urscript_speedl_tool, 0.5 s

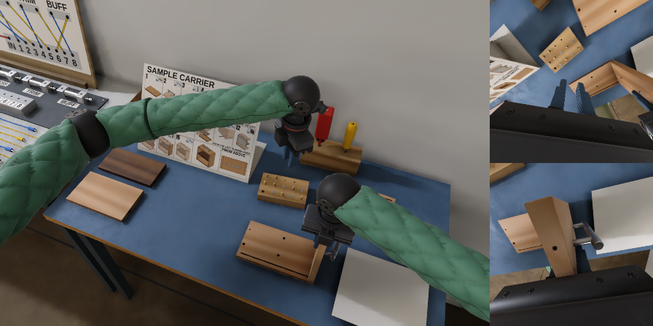R 188 781 402, 1 100 0, 93 -1 -36, 16. L 118 699 607, 0 100 0, 39 0 -92, 20. Base. Camera 931, 0 76 65, 100 0 0

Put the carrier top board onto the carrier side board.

speedl(in_tool([0.003, 0.001, -0.019, 0.00, 0.00, 0.00]), a=5) # right
rq_move(254) # right
speedl(in_tool([0.002, -0.001, 0.002, 0.00, 0.00, 0.00]), a=5) # left
rq_move(209) # left
set_base([0.000, 0.000, 0.000])
